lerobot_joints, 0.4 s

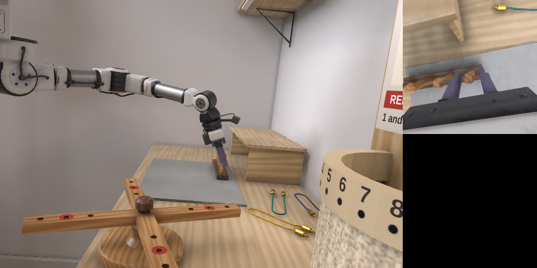R joints -26 93 97 83 99 64 -33, 878 -198 71, 34 -18 -92, -46 -89 0, 38. Torso joints 626. Base. Camera 247 -1033 331, 53 83 -16, 85 -52 9
{"j1.pos": -25.5, "j2.pos": 92.8, "j3.pos": 97.4, "j4.pos": 83.3, "j5.pos": 98.6, "j6.pos": 63.8, "j7.pos": -33.2, "grip.pos": 34, "t1.pos": 625.7, "forward.pos": 0.0, "left.pos": 0.0, "turn_left.pos": 0.0}

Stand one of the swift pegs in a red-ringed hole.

{"j1.pos": -25.5, "j2.pos": 92.8, "j3.pos": 97.5, "j4.pos": 83.3, "j5.pos": 98.7, "j6.pos": 63.7, "j7.pos": -33.3, "grip.pos": 0, "t1.pos": 625.7, "forward.pos": 0.0, "left.pos": 0.0, "turn_left.pos": 0.0}
